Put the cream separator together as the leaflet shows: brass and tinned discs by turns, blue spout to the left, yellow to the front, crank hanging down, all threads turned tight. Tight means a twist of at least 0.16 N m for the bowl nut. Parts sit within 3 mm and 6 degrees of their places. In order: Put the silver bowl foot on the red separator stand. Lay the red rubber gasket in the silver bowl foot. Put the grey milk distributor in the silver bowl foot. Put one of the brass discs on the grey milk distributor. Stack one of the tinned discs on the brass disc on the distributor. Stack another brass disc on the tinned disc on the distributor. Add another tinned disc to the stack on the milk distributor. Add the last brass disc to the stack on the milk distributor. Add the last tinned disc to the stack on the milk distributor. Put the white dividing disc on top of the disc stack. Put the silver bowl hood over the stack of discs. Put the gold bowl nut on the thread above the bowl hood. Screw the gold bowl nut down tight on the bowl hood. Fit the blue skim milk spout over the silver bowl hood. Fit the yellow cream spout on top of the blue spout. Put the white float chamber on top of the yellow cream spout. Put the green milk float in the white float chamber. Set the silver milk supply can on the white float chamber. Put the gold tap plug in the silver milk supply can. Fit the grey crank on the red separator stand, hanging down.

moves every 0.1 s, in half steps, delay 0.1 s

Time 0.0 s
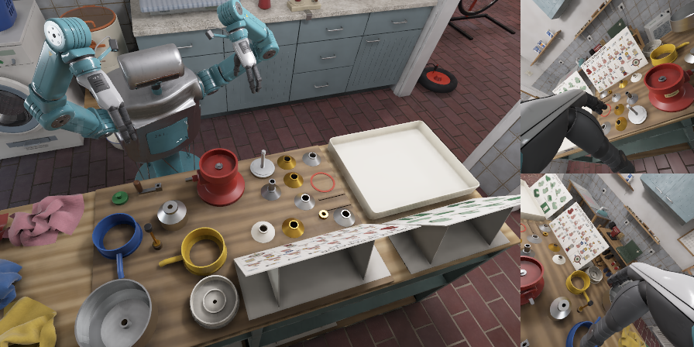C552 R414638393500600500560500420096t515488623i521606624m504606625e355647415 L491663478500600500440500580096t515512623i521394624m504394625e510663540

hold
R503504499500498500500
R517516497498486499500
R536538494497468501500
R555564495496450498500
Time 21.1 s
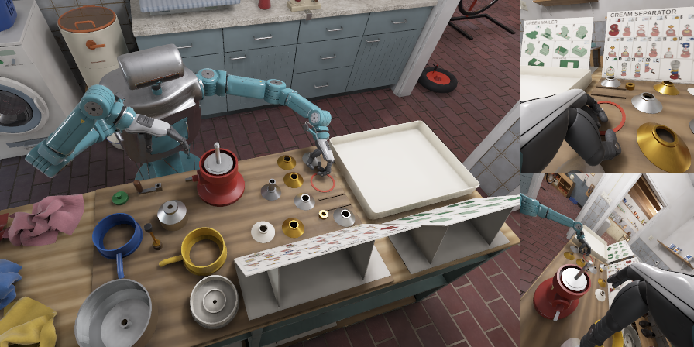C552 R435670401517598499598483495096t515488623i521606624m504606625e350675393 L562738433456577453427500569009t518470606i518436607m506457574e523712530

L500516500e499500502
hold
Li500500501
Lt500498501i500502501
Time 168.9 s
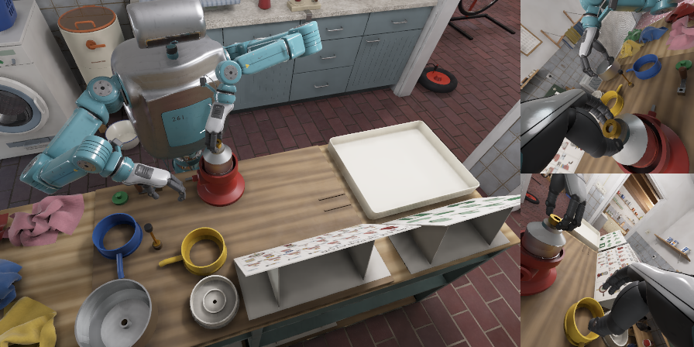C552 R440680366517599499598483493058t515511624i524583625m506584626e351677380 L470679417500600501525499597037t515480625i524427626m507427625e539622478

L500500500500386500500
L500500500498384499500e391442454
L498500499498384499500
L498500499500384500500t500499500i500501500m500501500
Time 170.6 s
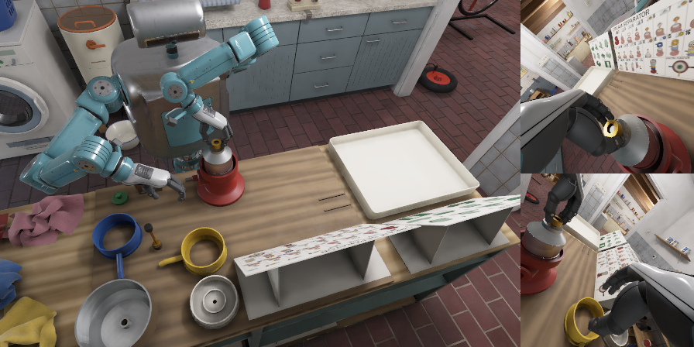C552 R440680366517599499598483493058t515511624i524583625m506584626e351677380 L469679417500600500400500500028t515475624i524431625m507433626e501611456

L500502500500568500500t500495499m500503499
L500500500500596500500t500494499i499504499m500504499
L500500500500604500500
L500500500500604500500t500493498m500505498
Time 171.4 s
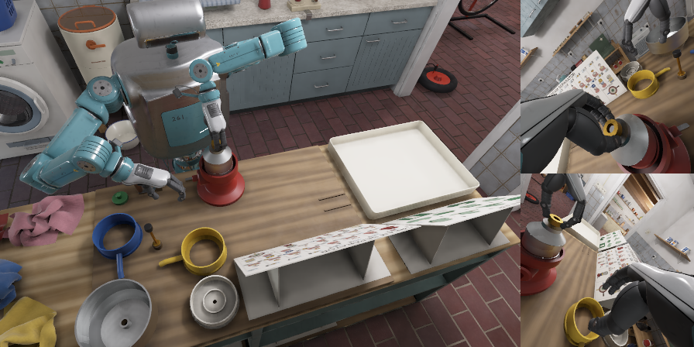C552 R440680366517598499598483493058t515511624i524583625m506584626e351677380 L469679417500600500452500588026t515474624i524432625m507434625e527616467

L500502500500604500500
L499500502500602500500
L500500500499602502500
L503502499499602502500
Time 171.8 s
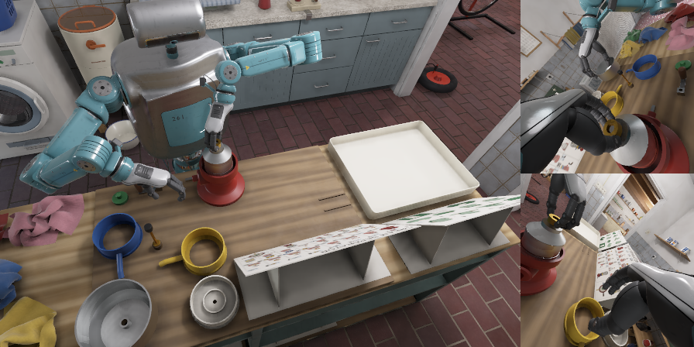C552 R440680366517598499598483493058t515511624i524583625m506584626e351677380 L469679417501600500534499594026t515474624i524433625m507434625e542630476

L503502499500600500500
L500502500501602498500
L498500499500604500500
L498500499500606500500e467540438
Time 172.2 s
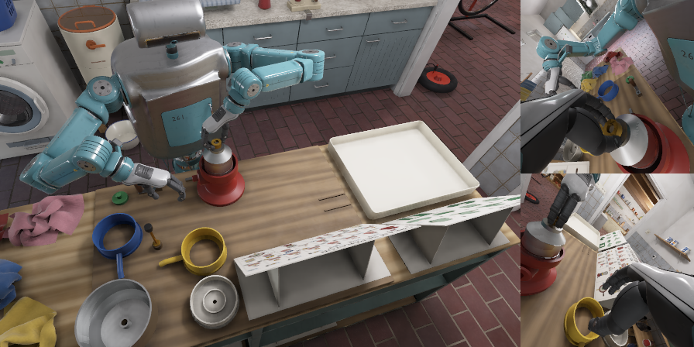C552 R440680366517599499598483493058t515511624i524583625m506584626e351677380 L470679417500600500588500548026t515474624i524433625m507434625e545644472

L500500500500606500500
L499500502500606500500
L499500502498606499500e433510430
L499500502498588499500
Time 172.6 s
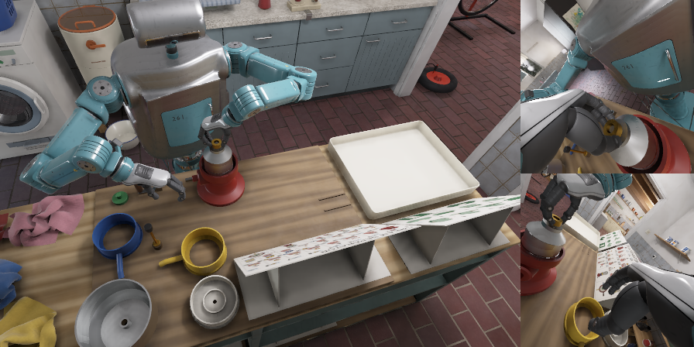C552 R440680366517599499598483493058t515511624i524583625m506584626e351677380 L470679417499600500597501474026t515474624i524433625m507434625e536651459

L499500502499548497500
L500500500t501490498i499505499m500503500
Lt500492498i499504499
Lt500494499i499503499m500502500
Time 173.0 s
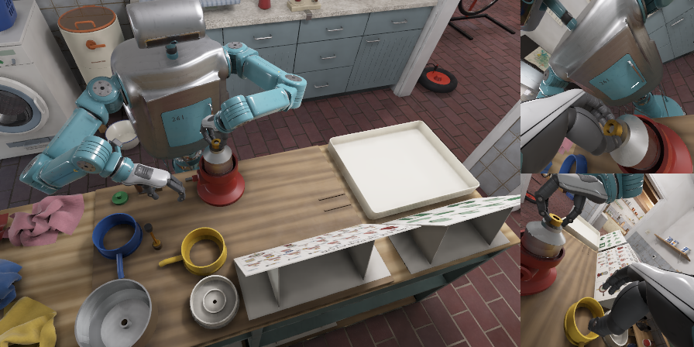C552 R440680366517599499598483493058t515511624i524583625m506584626e351677380 L469679417499600500579501438026t515474624i524433625m507434625e528652451

Lt500495499
Lt500498500i500501500m500501500
Lt501500500i500499500m500499500
Lt500501500
Lt500501500i500498500m500498500
Lt500501500i500498500m500498500
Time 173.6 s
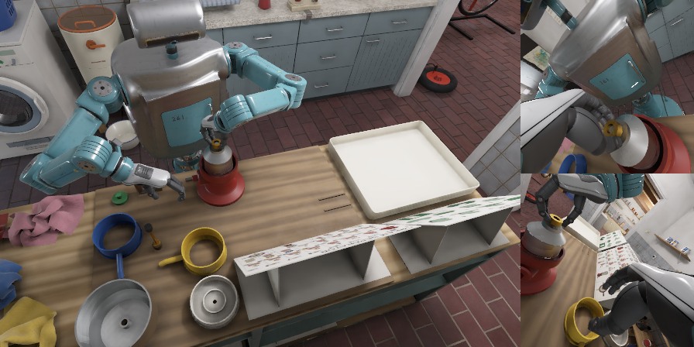C552 R440680366517599499598483493058t515511624i524583625m506584626e351677380 L469679417500600500579500439029t515476625i524432625m506432626e528651451

hold
hold
L500500500500494500500t500501500i500499500m500499500
L500500500500458500500t500503500i500497500m500497500
L500500500500416500500e560494556
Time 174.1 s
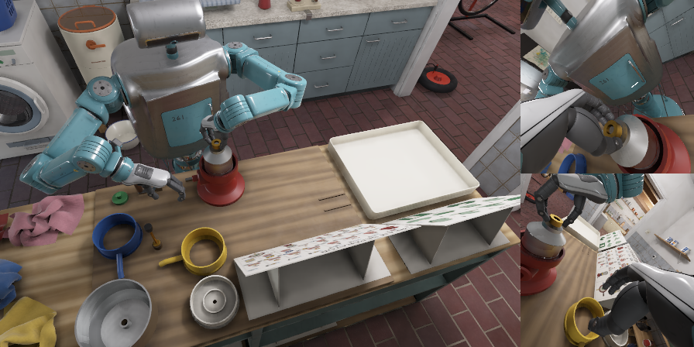C552 R440680366517599499598483493058t515511624i524583625m506584626e351677380 L469679417500600500579500439032t515477625i524430625m507430626e529651452

L502500501500392500500t500501500m500497500
L502500501500386500500e564472580
L500500500499384502500
L500498500499384502500
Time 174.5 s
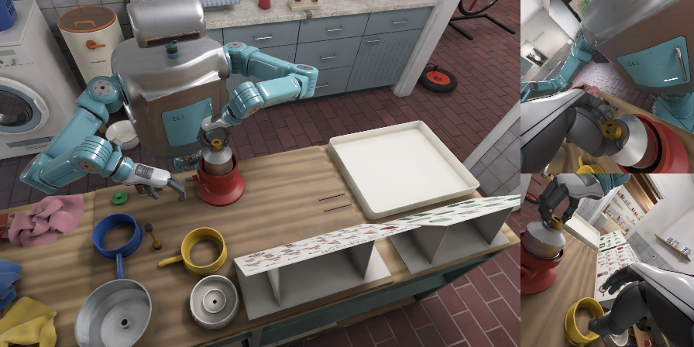C552 R440680366517598499598483493058t515511624i524583625m506584626e351677380 L470679417502600500600498504037t515479625i524427625m507427626e541648464

Re498500499 L499498502499390502500e518428561
L499498502499396502500
L499500502499400502500e481420527
L498500499499400502500
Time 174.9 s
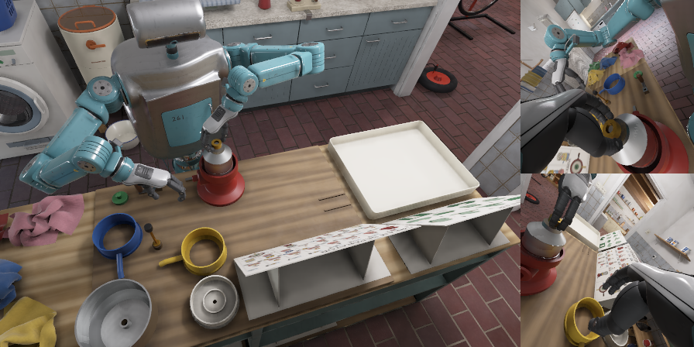C552 R440680366517598499598483493058t515511624i524583625m506584626e351677380 L470679417501600501567499574037t515479625i524427625m507427626e545635476

L498500499497398501500
L498498499498392499500
L500498500500386500500e412426457
L500498500500384500500
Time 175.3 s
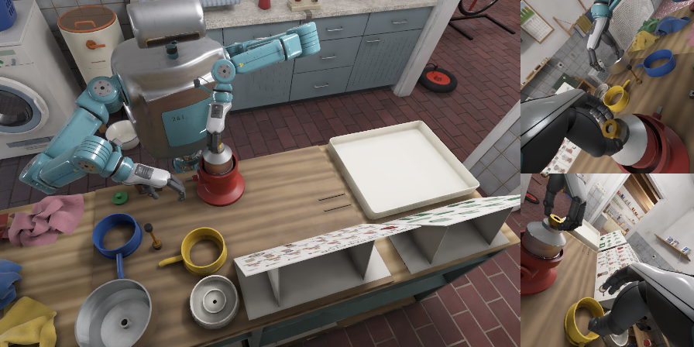C552 R440680366517599499598483493058t515511624i524583625m506584626e351677380 L469679417500600500499500600037t515479625i524427625m507427626e535620474

L500500500500384500500e392446453
L500502500500384500500
L498500499501384498500t500498500m500502500
L497500501501384498500t501494499i499502500m500503499
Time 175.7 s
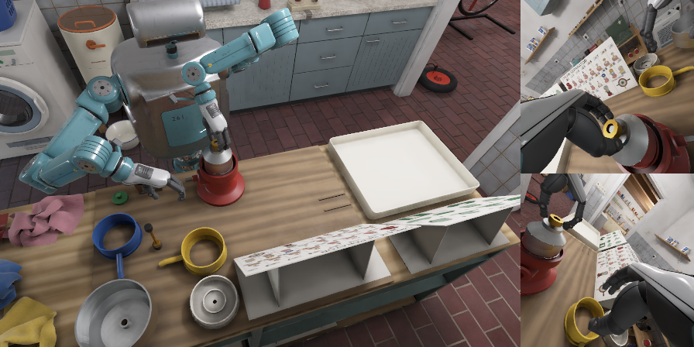C552 R440680366517599499598483493058t515511624i524583625m506584626e351677380 L470679417499600500426499567037t515479625i524427625m507426626e514609465

L497500501500402500500t500498500i500501500m500501500e445518457
L499500502500446500500t500496499i500502500m500502499
Lt500501500i500502500m500501500
hold
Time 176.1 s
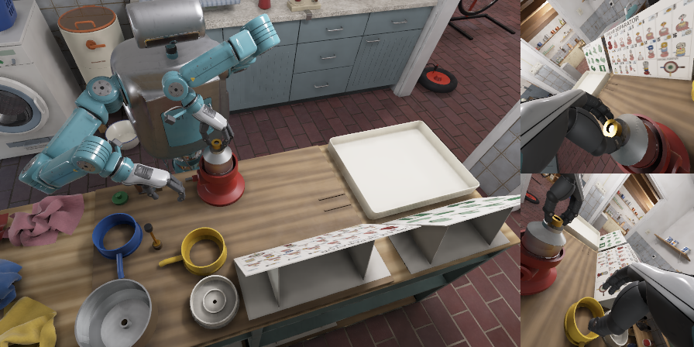C552 R440680366517599499598483493058t515511624i524583625m506584626e351677380 L469679417500600500400500508032t515476624i524428625m507429625e502610457

Li500504500m500504500
Li500505500m500505500
L501500498500500500500i500501500m500505500
Li500499500m500505500
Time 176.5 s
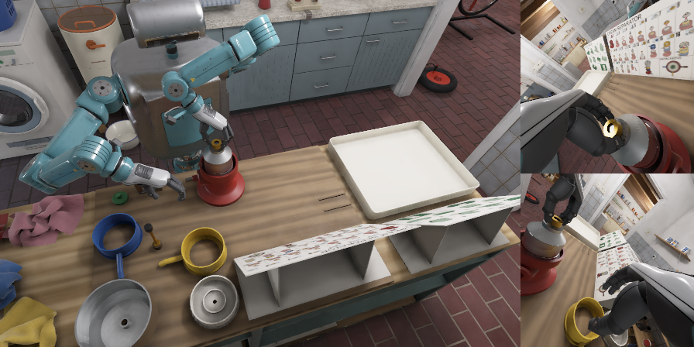C552 R440680366517599499598483493058t515511624i524583625m506584626e351677380 L469679417500600500400500507029t515476624i524432626m507432625e502610457

Lt500497500i500502500m500501500
Lt500493499i500505499m500502499
L498500499500516500500t500494499
L500502500500554500500t500496499i499503499
L500502500500588500500t500495499m500503499
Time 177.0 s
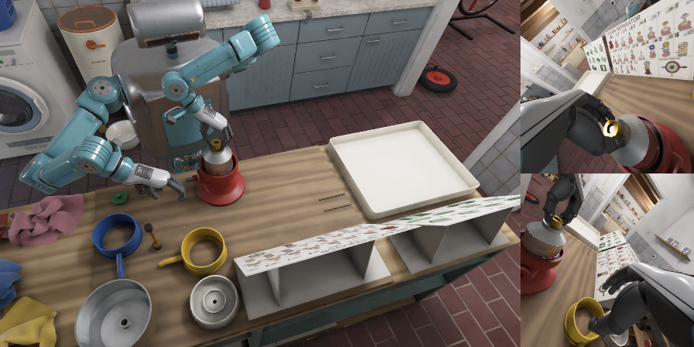C552 R440680366517599499598483493058t515511624i524583625m506584626e351677380 L469679417500600500401500511027t515475624i524433625m507434625e502610457

L500500500500602500500t500494499
L500500500500604500500t500493498i500504499
L500500500500606500500t500492498i500505499m500504498e593530543
L499500502502606501500t500491498m500505498
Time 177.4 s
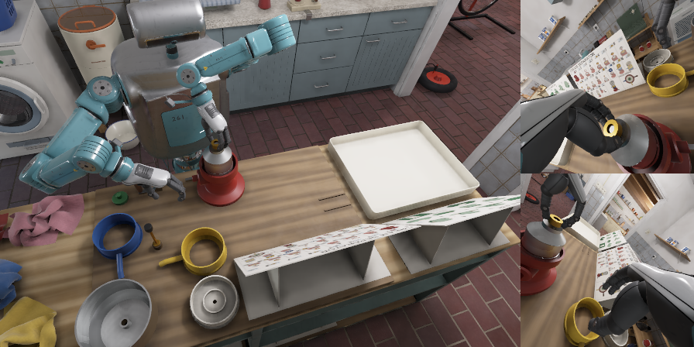C552 R440680366517598499598483493058t515511624i524583625m506584626e351677380 L470679417500600500430500571026t515475624i524433625m506434625e517612463

L499500502502604501500i499505499
L500500500500604500500e588560549
L500502500500604500500
L500502500500604500500
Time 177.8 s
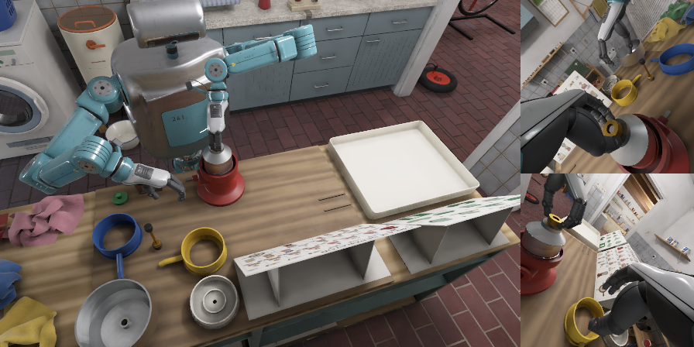C552 R440680366517598499598483493058t515511624i524583625m506584626e351677380 L469679417500600500499500600026t515475624i524433625m506434625e536623472

L500500500502604501500
L502500501500602500500
L500502500499602502500
L500502500500604500500
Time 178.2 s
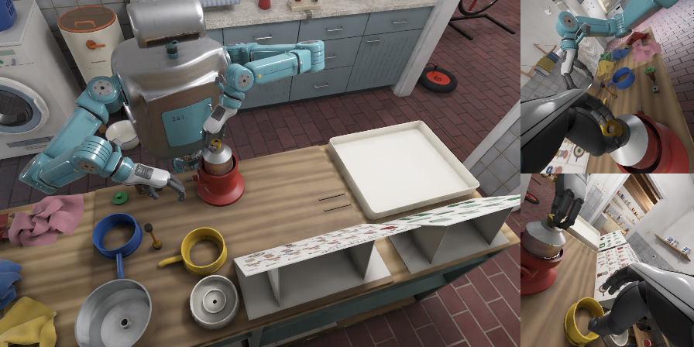C552 R440680366517599499598483493058t515511624i524583625m506584626e351677380 L469679417500600500567499575026t515475624i524433625m506434625e545637476

L500500500500606500500e479548446
L500500500500608500500
L500500500500608500500
L499500502500606500500e440518429
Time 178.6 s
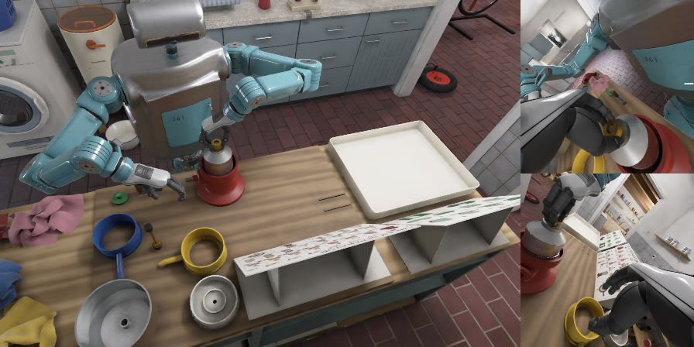C552 R440680366517599499598483493058t515511624i524583625m506584626e351677380 L470679417500600500600500509026t515475624i524433625m506434625e542648466

L499500502498604499500
L500500500498592499500
L500500500501556498500
hold
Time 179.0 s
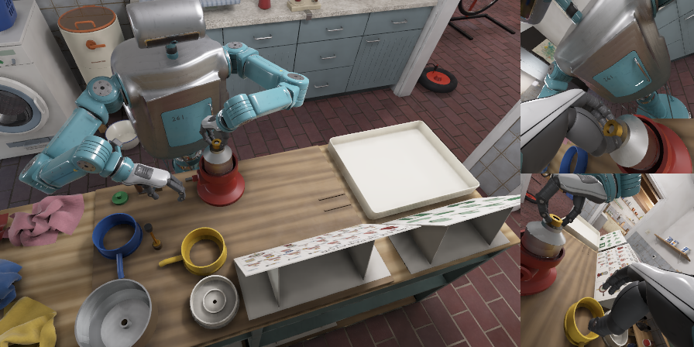C552 R440680366517599499598483493058t515511624i524583625m506584626e351677380 L469679417499600500580501440026t515475624i524433625m506434625e529652452

Lt500494499i499504499m500503499
L500500500498500499500t500495499i499503499m500502499
hold
Lt500494499
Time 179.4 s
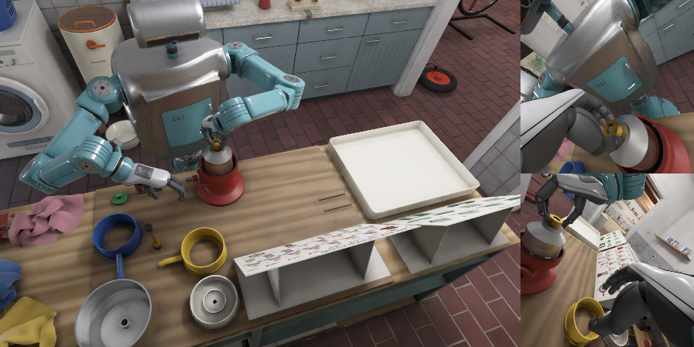C552 R440680366517599499598483493058t515511624i524583625m506584626e351677380 L469679417500600500574500433026t515475624i524433625m506434625e527652450

Lt500495499
Lt500498500i500501500m500501500
L500500500500498500500t500501500i500499500m500499500
L500500500500470500500t500501500e524492520
L502500501500428500500t500502500i500498500m500498500
L502500501500402500500t500502500i500497500m500497500
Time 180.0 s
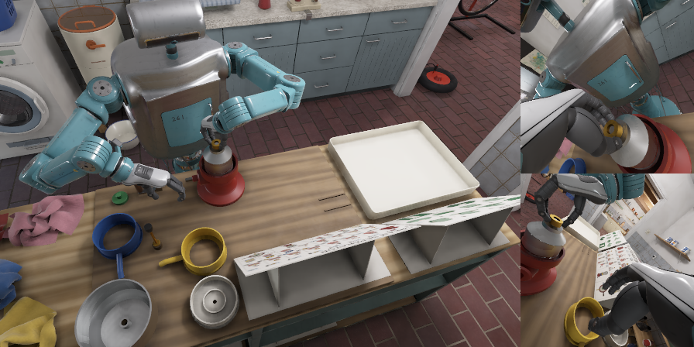C552 R440680366517598499598483493058t515511624i524583625m506584626e351677380 L469679417500600500579500439029t515477624i524432625m506433625e528651451

L502500501500394500500t500503500i500497500m500497500e566484572
L500500500500392500500t500501500m500498500
L500498500499392502500i500498500m500497500
L499500502499396502500e533454566
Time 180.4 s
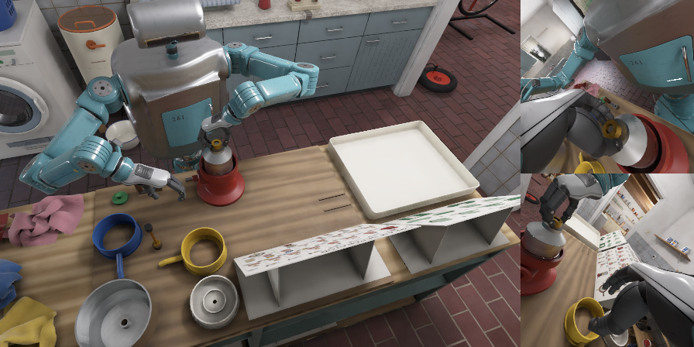C552 R440680366517598499598483493058t515511624i524583625m506584626e351677380 L470679417501600500600499508035t515479624i524429625m506430625e541648465

L499500502499398502500
L500498500497398501500i500499500
L500498500499398502500
L498500499499398502500e467428500
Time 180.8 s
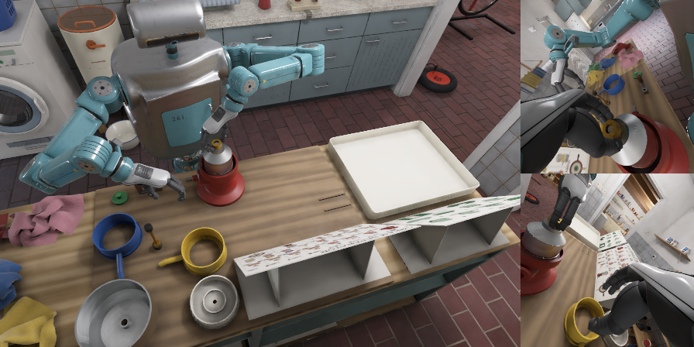C552 R440680366517598499598483493058t515511624i524583625m506584626e351677380 L470679417501600500568499574036t515479624i524428625m506428625e545636476

L498500499500396500500
L498498499500394500500e433424469
L500498500500394500500
L500500500498392499500
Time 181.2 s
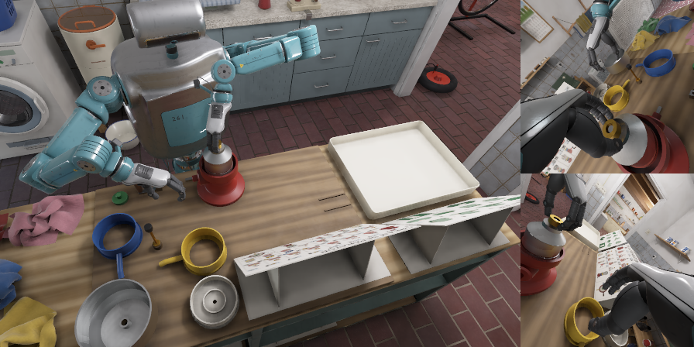C552 R440680366517599499598483493058t515511624i524583625m506584626e351677380 L469679417500600501500499600037t515479624i524427625m506428625e535621473

L500500500498392499500e401448452
L498500499500392500500
L497500501500394500500
L499500502500394500500t500499500e414488463
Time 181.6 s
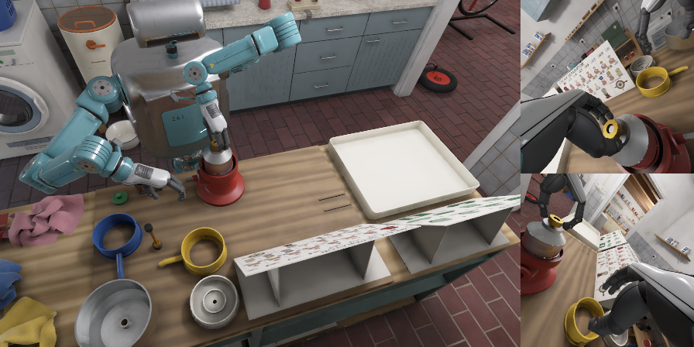C552 R440680366517599499598483493058t515511624i524583625m506584626e351677380 L470679417500600500430500572037t515479624i524427625m506428625e516611464

L500500500500394500500t501495500i500502500m500502500e430504461
L500500500501416498500t500498500e460522462
L500500500501458498500t500498500i500501500m500501500
Lt500494499i500503499m500503499
